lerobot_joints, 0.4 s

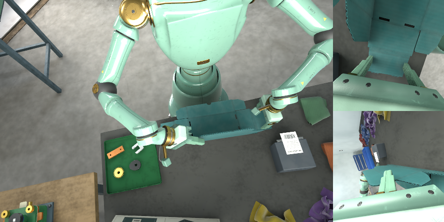R joints 57 41 -45 96 118 -75 62, 542 -113 189, 16 80 -57, -3 -58 -82, 0. L joints 62 45 -74 104 96 -95 -9, 449 187 16, -1 -13 -99, -100 7 0, 84. Torso joints 295. Base. Camera 737 -169 941, -42 -5 -91, 18 97 -14
{"right_j1.pos": 56.8, "right_j2.pos": 41.4, "right_j3.pos": -44.5, "right_j4.pos": 96.2, "right_j5.pos": 117.9, "right_j6.pos": -75.1, "right_j7.pos": 62.0, "right_grip.pos": 0, "left_j1.pos": 62.1, "left_j2.pos": 44.7, "left_j3.pos": -73.9, "left_j4.pos": 104.2, "left_j5.pos": 96.2, "left_j6.pos": -95.3, "left_j7.pos": -8.9, "left_grip.pos": 76, "t1.pos": 295.2, "forward.pos": 0.0, "left.pos": 0.0, "turn_left.pos": 0.0}

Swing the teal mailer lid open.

{"right_j1.pos": 46.8, "right_j2.pos": 46.2, "right_j3.pos": -45.3, "right_j4.pos": 103.7, "right_j5.pos": 124.1, "right_j6.pos": -75.4, "right_j7.pos": 56.6, "right_grip.pos": 0, "left_j1.pos": 60.7, "left_j2.pos": 44.3, "left_j3.pos": -73.9, "left_j4.pos": 103.1, "left_j5.pos": 94.4, "left_j6.pos": -93.6, "left_j7.pos": -10.3, "left_grip.pos": 77, "t1.pos": 294.2, "forward.pos": 0.0, "left.pos": -0.1, "turn_left.pos": 0.0}
